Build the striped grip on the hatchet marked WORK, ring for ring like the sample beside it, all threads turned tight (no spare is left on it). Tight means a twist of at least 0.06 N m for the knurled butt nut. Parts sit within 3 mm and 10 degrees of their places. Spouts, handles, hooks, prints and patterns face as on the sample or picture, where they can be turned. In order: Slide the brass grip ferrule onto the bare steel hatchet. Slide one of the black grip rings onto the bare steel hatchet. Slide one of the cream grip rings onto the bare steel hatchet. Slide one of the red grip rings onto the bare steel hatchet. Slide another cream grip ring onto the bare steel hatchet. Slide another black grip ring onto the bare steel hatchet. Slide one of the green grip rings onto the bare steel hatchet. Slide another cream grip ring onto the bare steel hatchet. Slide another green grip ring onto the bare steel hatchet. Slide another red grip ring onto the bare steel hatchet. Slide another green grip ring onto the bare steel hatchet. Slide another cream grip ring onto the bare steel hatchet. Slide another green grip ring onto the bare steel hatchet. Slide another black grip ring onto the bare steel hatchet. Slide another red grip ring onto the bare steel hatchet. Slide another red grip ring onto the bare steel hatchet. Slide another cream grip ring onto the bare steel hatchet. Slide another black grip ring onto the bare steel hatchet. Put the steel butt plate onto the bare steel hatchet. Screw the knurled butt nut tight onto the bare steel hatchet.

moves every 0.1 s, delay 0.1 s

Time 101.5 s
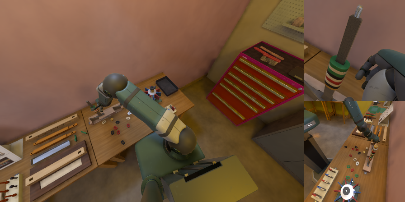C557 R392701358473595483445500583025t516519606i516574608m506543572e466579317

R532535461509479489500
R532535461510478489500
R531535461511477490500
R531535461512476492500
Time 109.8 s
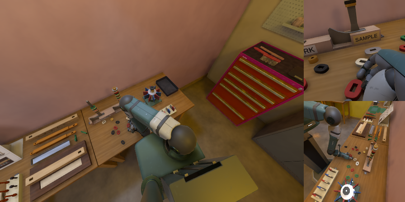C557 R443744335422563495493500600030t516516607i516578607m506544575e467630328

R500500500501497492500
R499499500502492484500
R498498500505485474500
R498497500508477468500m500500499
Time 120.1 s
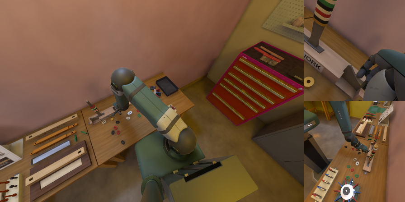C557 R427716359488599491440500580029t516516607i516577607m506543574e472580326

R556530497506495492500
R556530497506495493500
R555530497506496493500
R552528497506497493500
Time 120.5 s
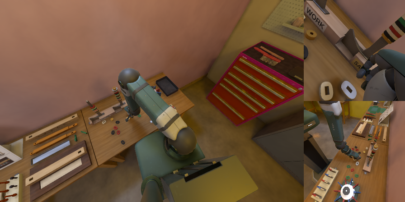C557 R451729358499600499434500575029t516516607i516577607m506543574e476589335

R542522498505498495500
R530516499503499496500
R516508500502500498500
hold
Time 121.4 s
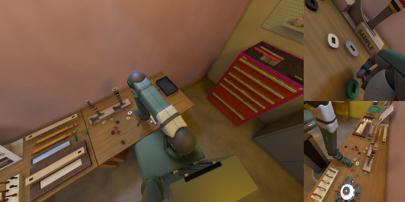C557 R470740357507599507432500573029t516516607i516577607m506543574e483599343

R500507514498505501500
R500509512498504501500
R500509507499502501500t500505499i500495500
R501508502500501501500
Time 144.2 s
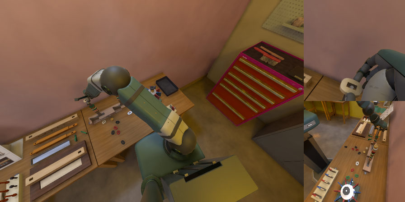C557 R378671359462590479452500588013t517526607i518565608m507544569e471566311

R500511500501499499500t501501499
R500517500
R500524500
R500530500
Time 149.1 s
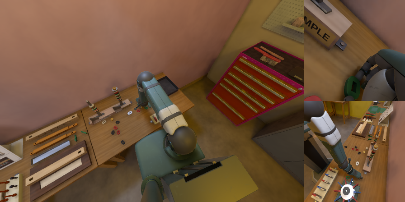C557 R468745392500600500456500590022t517520606i517571607m506543574e493607350

Rt500502500i500498500m500500497
R499499499m500500497
R497490497t500502500m500500497
R493480492500498500500t500502499i500497499
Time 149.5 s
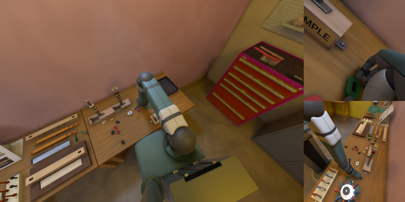C557 R468745392500600500455500590021t516521607i517571607m507544570e493607350

R481479478500494500500
R469483463500490500500
R463487456500488500500
R460490455500487500500
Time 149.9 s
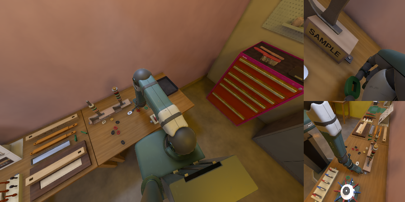C557 R460737383500600500448500586020t517522606i517571607m507544568e487598346

R458496456499487500500
R456501458499487500500
R455508461500487500500
R456513465500488500500
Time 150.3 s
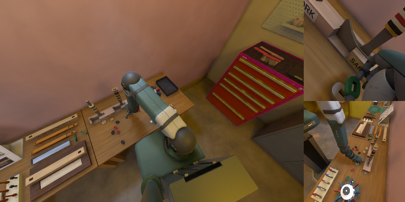C557 R444735366500600500433500574020t517522606i517571607m507544568e475596336

R464516472500491500500
R475516480500494500500
R487515489500497501500
R495513495500498500500
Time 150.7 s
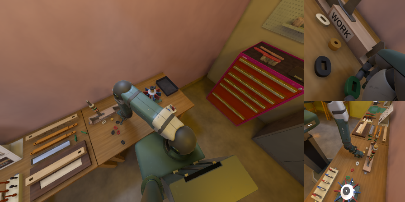C557 R430740355501600500424500565020t517522606i517571607m507544568e466602328

R499508498503494498500
R499503499507488496500
R499500500512481493500
R499499499516475492500
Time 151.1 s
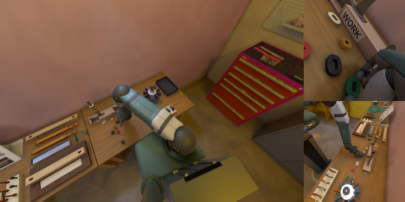C557 R428745353502600503419500559020t517522606i517571607m507544568e465606327

R500500499520472492500
R500500499523472493500
R500500499525474496500t500501500i500498500
R500500498525477498500t500501500i500498500
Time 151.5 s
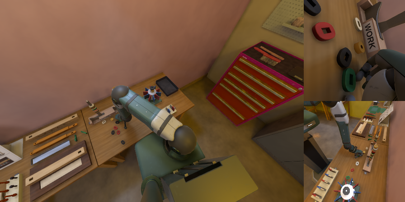C557 R428745354508595530403500526019t517523606i517569607m507544568e463607326

R500500498520483499500t501504501i501496501m500500506
R500500499515489500500t500497501i499508501
R501500500508494500500t499492501i498511501
Ri498511500
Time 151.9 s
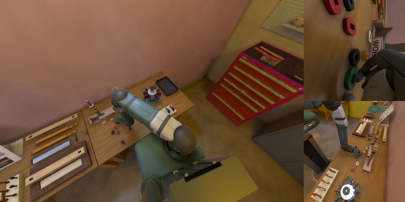C557 R427744355496579561400500495016t517524606i518567608m507543573e462612324

Rt499494500i499506500
Rt500498500i500502500
R500500500
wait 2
R500500501494505500500
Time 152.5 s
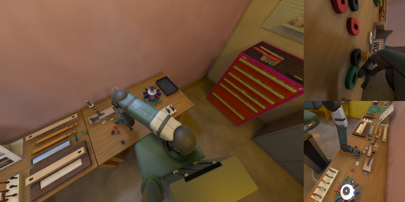C557 R427744355496577563400500493030t516516607i516578608m507544574e462613324

R500499501486510500500
R500499502478518501500
R501499502473526503500
R501498502471532506500
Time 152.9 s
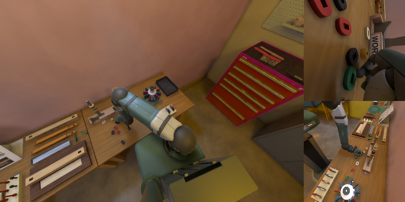C557 R427744355503588548400499508030t516516607i516578608m507544574e463609325

R501498501472535509500
R501499501475537513500
R502501500477538516500
R503502500479538519500
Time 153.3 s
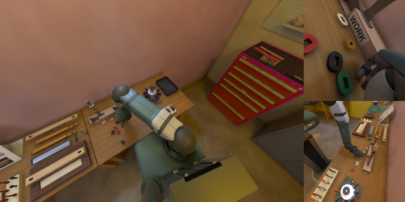C557 R428744354503600507416499555030t516516607i516578608m507544574e465605327

R503502500482536521500
R503502500484534524500
R502502500487529524500
R502502499492521520500
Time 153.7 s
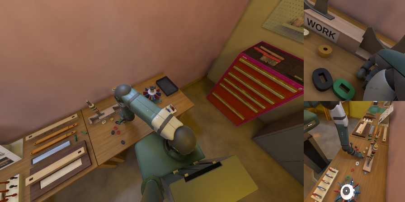C557 R427745353470594486456499590030t516516607i516578608m507544574e466609329

R501502499495514515500
R501501500498507509500i500499500
hold
R500501500
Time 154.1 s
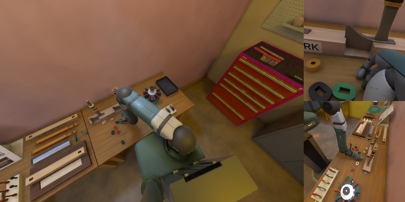C557 R427744353448584487477500597030t516516607i516578608m507544574e466614330

hold
R499501499500499499500t500505500i500495500
R497500496501497497500
R495499493501494495500i500495500
R493499492502493494500t501503500i501495500
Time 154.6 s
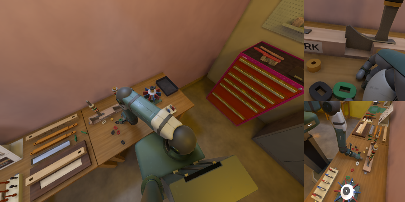C557 R427745352448584487476500597025t516519607i516574608m507544574e466614330

R494501493502493495500i501495500
R496501495501496497500t500502499i500495500
Rt500502500i501495500
Rt500503500i501495500
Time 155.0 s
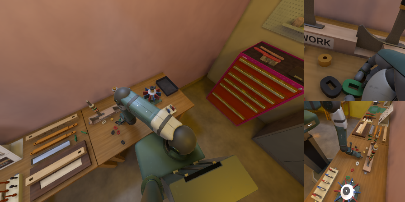C557 R425745349455588485468500595018t517523606i517568608m507544574e464612328

Rt500504500i500495500
Rt499500500i500499500
Rt500501499i500498499m500500498
Rm500500497
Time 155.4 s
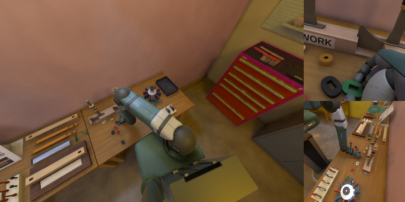C557 R424745349455588484468500595014t517524607i518564608m507544574e464612328

Rt500503500i500497499m500500497
Rt500502500m500500497
hold
R500501501500499499500
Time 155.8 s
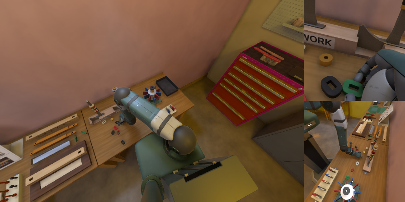C557 R424745349455588485468500595013t517525607i517564608m507544571e464612328

R500501501501498498500
R500500500501497497500m500500499
R498489500501498498500
R495474502
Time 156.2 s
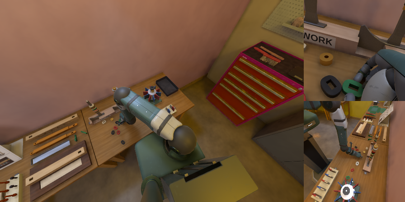C557 R425745349458589484465500594013t518525607i517564608m507544569e464611328

R486459505500499500500
R478450507500498499500
R473445508500498499500
R471444509500498500500
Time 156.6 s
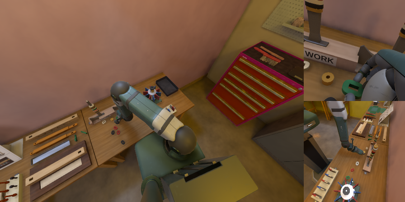C557 R419730351459590484463500593013t517525607i517564608m507544569e465597326

R471444509500498500500
R471444508500498500500
R471444508500498500500
R471443509500498500500
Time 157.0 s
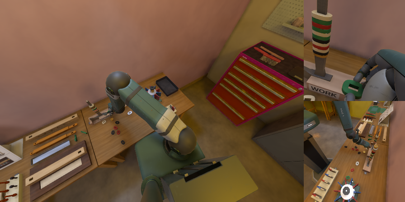C557 R408706355460590483460500592013t517525607i517564608m507544569e469578320

R472444509
R471445509500498500500
R469447510
R468452510500498500500
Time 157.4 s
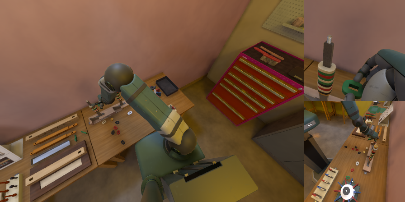C557 R395682359460590482458500591013t517525607i517564608m507544569e473565314

R470466509
R475481508
R485493505
hold
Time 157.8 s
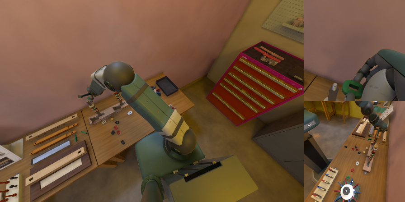C557 R384668363461590481456500590013t517525607i517564608m507544569e474563312

hold
hold
R495501495501498500500
R490501490501497499500
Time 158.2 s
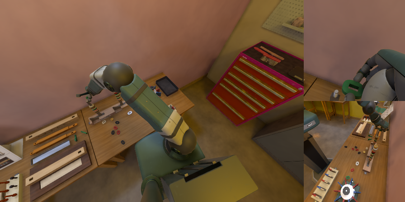C557 R382666364461590481456500590013t517525607i517564608m507544569e474563312

R489501488501496499500
R491501489501497499500
R494502493500498499500
R498502497
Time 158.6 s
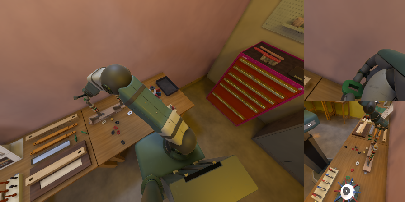C557 R378667359463591480452500588013t517525607i517564608m507544569e472564311

R500503500
R500504500
R500504500
R500506500
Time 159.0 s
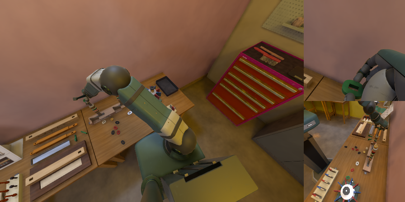C557 R377668359463591479451500587013t517525607i517564608m507544569e471565311

R501508500500500501500
R501510500499502502500
R501512500497505505500
R500516500496508508500
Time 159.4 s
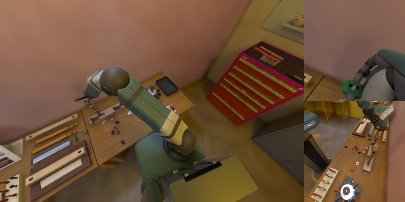C557 R377672358462590479452500588013t517525607i517564608m507544569e470567311

R500527500497506507500
R500535500
R500531500
R500521500
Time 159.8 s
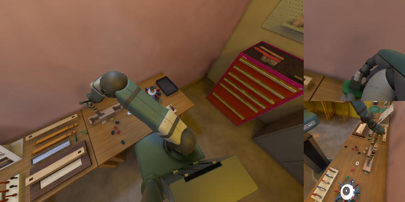C557 R377682358453586479459500591013t517526607i517564608m507544569e467574313

R501510500
hold
hold
R500501501i500498499
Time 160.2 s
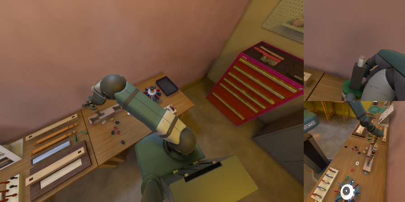C557 R377687358453586479459500591013t517526607i517564608m507544569e465577314

R500501501500499499500t499500500i500499500
R500500500500499498500t500498500i500502500
R502500501t500499500i500501500
R511499505500502500500t500497500i500503500
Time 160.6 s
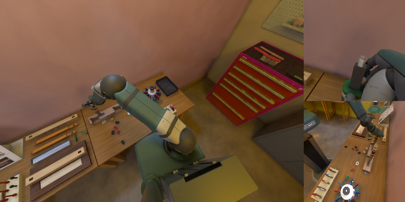C557 R377687359454586479458500591014t517525607i517565608m507544569e465577314

R522499509499505502500t499495500i499506500
R530510504499506504500t499493500i499509499m500500503
R534526495499506505500t499497500m500500504
R534541487498506505500m500500504
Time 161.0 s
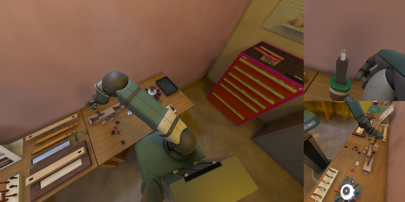C557 R384688361451585481463500593023t517520607i517572608m507544569e467575316

R533547482497505506500i500501500
R533549480498505507500m500500502
R533549480498505507500
R533550480498505507500
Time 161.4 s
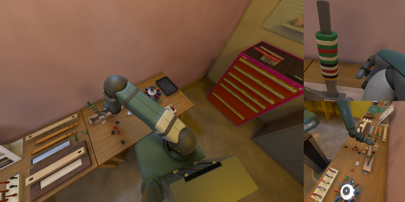C557 R398707354442580483471500596025t516519607i516575607m507543574e465584319

R532549481498505507500
R532548481498504507500
R531545481498504506500
R524536485499503505500
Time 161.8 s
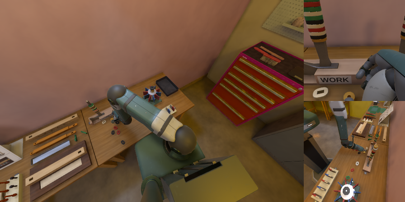C557 R412727345433573485477500597025t516519607i516575607m507543574e461604322

R517526490499502504500
R509514495
hold
R501500500500500500500
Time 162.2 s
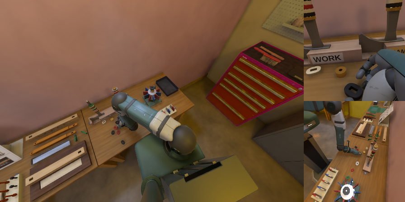C557 R419739340429569486481500598025t516519607i516575607m507543574e461617323

hold
R500499501500499499500t500497500i500503500
R498500501502497494500
R498501501504492487500
R497501502507486478500
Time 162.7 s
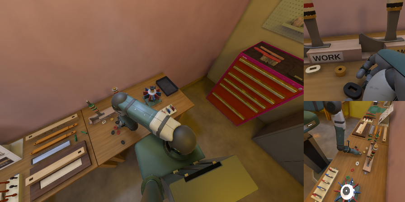C557 R419739341431571485479500598028t516517607i516577607m507543574e461616323

R496500503510480473500
R495500503513474472500
R495501503516469473500
R495501503518466476500
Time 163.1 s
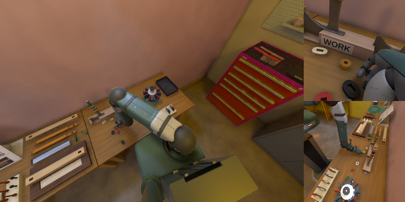C557 R419740341460590482457499590029t516516607i516578607m507543574e461606322

R495501502519464480500
R496501501520465484500
R497502501519469488500
R498504500515477492500
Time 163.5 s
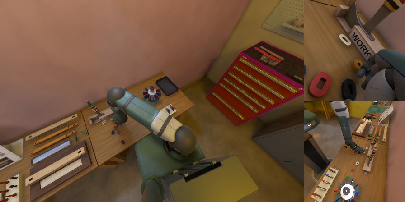C557 R418741343500600501415499553029t516516607i516578607m507543574e460603320

R498506500510486496500t500505499i500495500
R499507500505493498500
R499508500i500495500
R500506500500500500500t501503500i501495500
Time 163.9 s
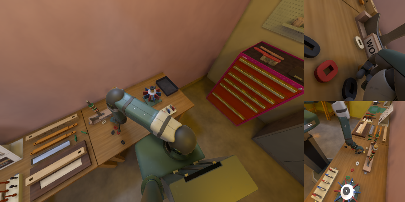C557 R418743344506598518405500532026t516519606i516575607m507543574e459605319

Ri501495500
Rt500498500i500500501
Rt500499500i500499500m500500498
Rm500500497
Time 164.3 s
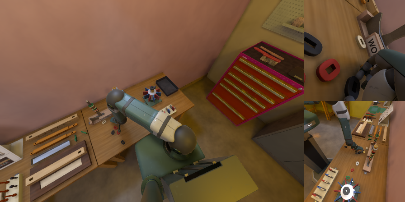C557 R418745344506598518405500531022t517520606i517571607m507543574e459606319

Rt500502500m500500497
Rm500500497
Rt500502500i500498500m500500497
R501500500
Ri500497500
hold
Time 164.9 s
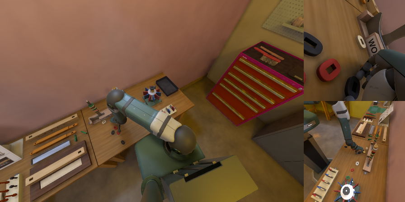C557 R418745344506598518405500531021t517521606i517571607m507544569e459606319

hold
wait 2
R500500500504495499500
R500500499508489498500
R500500499513484498500
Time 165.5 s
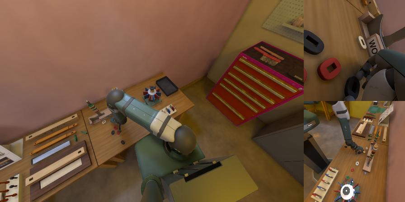C557 R418745344506597522404500526021t517521607i517571608m507544569e459606319

R500500499516482498500
R500500499517481498500
R500500499518482499500
R501501499520483501500
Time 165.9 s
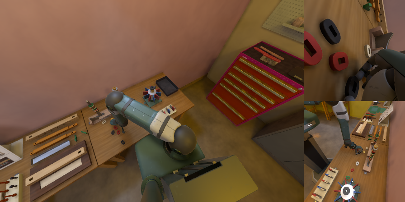C557 R417744345500590545400500501021t517521607i517571608m507544569e458608318

R501501499520484503500
R501500499517488503500
R500500500514491503500
R500500500508495502500i500499500
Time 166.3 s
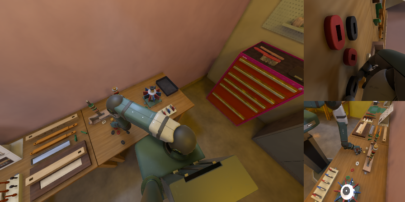C557 R417744345487575565402500480021t517521607i517571608m507544569e457613317

Rt500499500i500501500
Rt499496500i500503500
R500500500500500500500t499494501i500505500
Rt499495501i499506500m500500503
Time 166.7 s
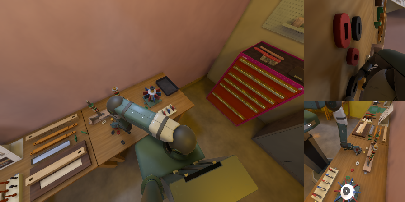C557 R417744345484571568403500477024t516519607i517573608m507544569e457615316

Rt500498500m500500504
Rm500500504
hold
Rm500500502
hold
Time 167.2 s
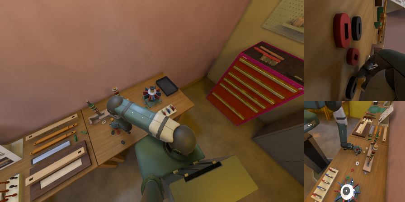C557 R417744345484571568403500477030t516516607i516578608m507543574e457615316

hold
R500500501493505498500
R500499502484511497500
R500499502475519498500
R500498502469527499500i500499500
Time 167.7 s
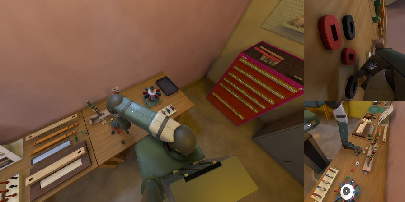C557 R417744345492581558401499488030t516516607i516578608m507543574e457612317

R501498502467533502500
R501498502468537505500t501504500i501496500
R501499501470540510500t501505500
R502500501473541513500t500503500i500499500
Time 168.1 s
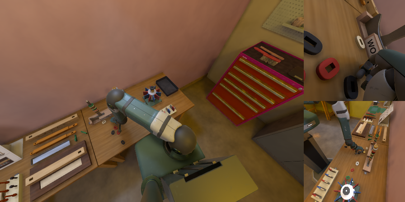C557 R418744344505598520405499530028t516517607i516577608m507543574e459606319

R503502501476540517500t500501499i500497499m500500498
R503502500478539521500t500501499m500500497
R503502499481536525500t500499500i500499500m499500500
R502502500484532526500t500501500i500498500m500500499
